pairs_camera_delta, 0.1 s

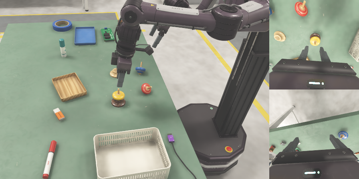R 95 -257 1276, -42 71 57, 7 65 -75, 110. L -58 -37 973, -19 75 64, 7 66 -75, 40. Camera 727, 5 -76 -65

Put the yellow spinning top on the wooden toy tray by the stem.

R: position x=+0 y=+0 z=+0 | L: position x=-1 y=+17 z=+11
